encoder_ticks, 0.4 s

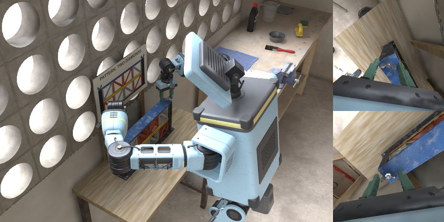R joints 95 40 -78 96 -96 97 -101, 498 -213 228, 0 0 -100, 42 91 0, 51. L joints 103 41 -90 95 -90 91 101, 500 217 228, 0 1 -100, 72 -69 -1, 51. Torso joints 494. Base. Camera -373 1205 1453, 41 -67 -62, -85 -53 1
3129,2505,1158,3137,958,3149,900,51,3224,2512,1025,3127,1024,3078,3192,51,494,0,0,2048

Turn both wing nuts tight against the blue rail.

3137,2506,1147,3137,965,3145,356,51,3213,2514,1038,3128,1018,3082,3735,51,494,0,0,2048
